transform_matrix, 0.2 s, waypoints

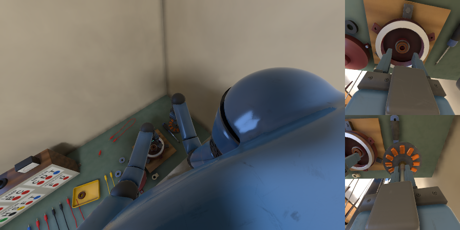R 431 -358 194, 0 0 -100, 19 -98 -1, 16. L 435 -148 100, 0 0 -100, -1 -100 0, 56. Base. Camera 88 -47 951, 44 -35 -83, -62 -78 0
right matrix: 0.982 0.190 -0.002 0.431 0.190 -0.982 0.005 -0.358 -0.001 -0.005 -1.000 0.194; gripper: 0.016
left matrix: 1.000 -0.007 0.001 0.435 -0.007 -1.000 0.002 -0.148 0.001 -0.002 -1.000 0.100; gripper: 0.056
base: 0.000 0.000 0.000

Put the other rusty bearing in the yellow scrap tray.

right matrix: 0.982 0.189 0.001 0.431 0.189 -0.982 0.001 -0.356 0.001 -0.001 -1.000 0.198; gripper: 0.008
left matrix: 1.000 -0.005 -0.006 0.434 -0.005 -1.000 -0.001 -0.147 -0.006 0.001 -1.000 0.100
